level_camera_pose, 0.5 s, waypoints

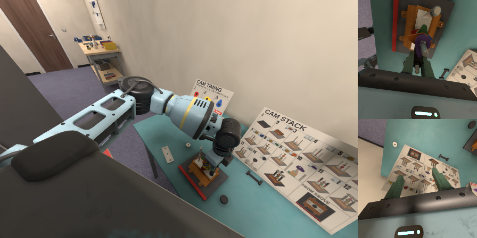R 504 278 136, 0 100 0, -95 0 30, 70. L 151 479 254, -1 100 1, 80 0 60, 18. Base. Camera 598, 0 65 76, 100 0 0
R626570284500600500405500530070 L538620314499600501580500560018 B500500500

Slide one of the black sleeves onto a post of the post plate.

L538618314499600500580501560031
